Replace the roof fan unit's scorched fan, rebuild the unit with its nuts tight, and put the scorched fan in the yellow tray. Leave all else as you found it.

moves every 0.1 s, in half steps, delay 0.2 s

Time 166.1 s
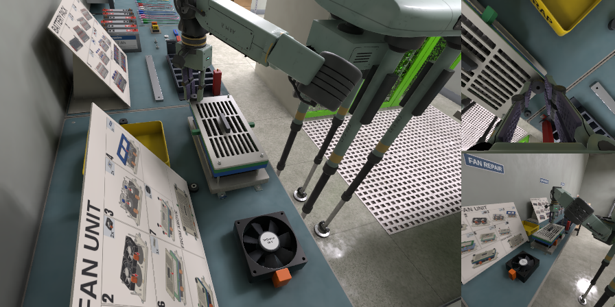C544 R483598411501600500403501523023e556555362

R497500499498382501500e508482506
R497500499500422500500
R499500498500470500500
hold
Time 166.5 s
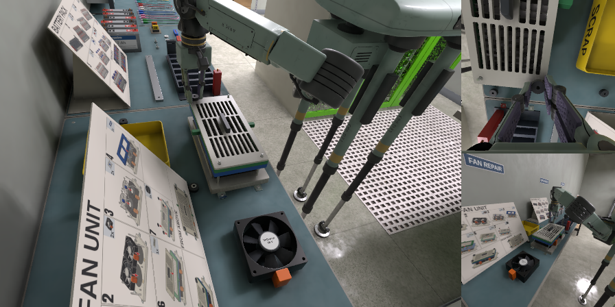C544 R482598411500600500418500443023e558552364

hold
R500500500500546500510
R500500500500592500508e477546482
R497500499500618500500
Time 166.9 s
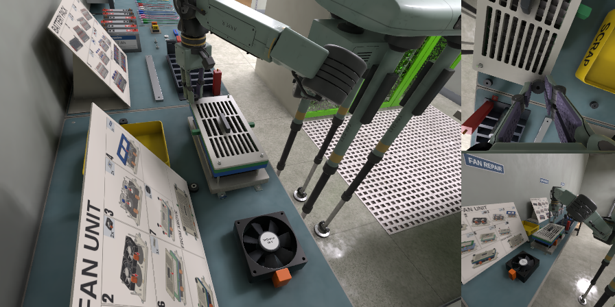C544 R482598411500600500420500440023e557553363

R498500501500620500500
R500500500500618500500e482536491
R501500502500618500500e490522495
R500500500500616500500e500500500
